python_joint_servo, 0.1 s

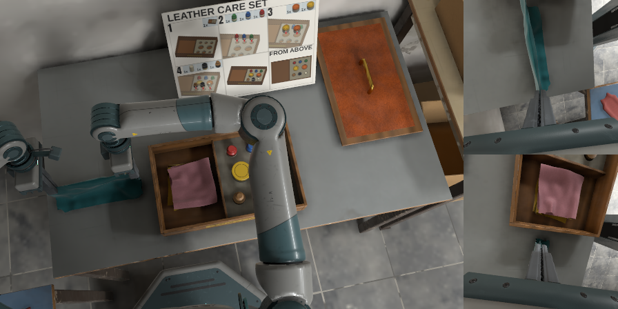R joints 99 7 -88 95 -70 94 -4, 495 74 91, -18 -1 -98, -98 -4 18, 2. L joints 105 55 -95 115 110 -98 -27, 487 293 90, -18 -1 -98, -98 -3 18, 2. Torso joints 518. Base. Camera 145 -124 1264, 29 -6 -95, -17 -99 1
right.servo_j([1.736, 0.124, -1.528, 1.650, -1.223, 1.632, -0.065])
right.gripper.move(0.002)
left.servo_j([1.835, 0.955, -1.655, 2.012, 1.923, -1.704, -0.468])
left.gripper.move(0.002)
torso.move(0.518)
base.move(0.000, 0.000, 0.000)

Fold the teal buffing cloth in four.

right.servo_j([1.685, 0.098, -1.542, 1.497, -1.196, 1.673, -0.186])
right.gripper.move(0.000)
left.servo_j([1.800, 0.894, -1.699, 1.867, 1.945, -1.721, -0.557])
left.gripper.move(0.001)
